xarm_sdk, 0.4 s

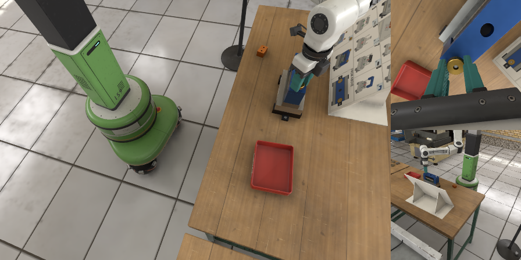R 842 33 985, 0 0 -100, 52 86 0, 28. Base. Camera 796 -507 1561, -27 40 -87, 90 43 -8
arm.set_servo_cartesian([842.0, 33.0, 984.9, 179.8, 0.0, 148.9])
arm.set_gripper_position(250)
base.move(0.0, 0.0, 0.0)

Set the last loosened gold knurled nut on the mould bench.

arm.set_servo_cartesian([841.6, 32.2, 985.5, 180.1, 0.4, 205.4])
arm.set_gripper_position(1)
base.move(0.0, 0.1, 0.0)
